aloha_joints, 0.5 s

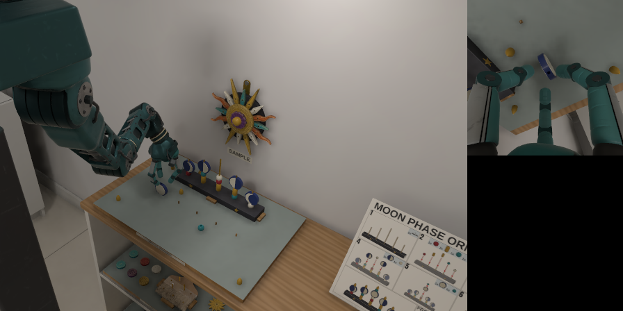R joints -25 30 63 -38 -95 -96, 512 130 84, -8 0 -100, -43 90 4, 36, tips 0 -27 153, 23 13 153, -23 13 153. Torso joints 803. Base. Camera -302 -552 952, 72 37 -58, 50 -86 8
[-0.430, 0.520, 1.102, -0.666, -1.657, -1.667, 0.24, 0.000, -0.027, 0.153, 0.023, 0.013, 0.153, -0.023, 0.013, 0.153, 0.803, 0.000, 0.000, 0.000]

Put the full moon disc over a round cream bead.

[-0.430, 0.523, 1.062, -0.661, -1.625, -1.642, 0.24, 0.000, -0.025, 0.153, 0.021, 0.013, 0.153, -0.022, 0.013, 0.153, 0.803, 0.000, 0.000, 0.000]
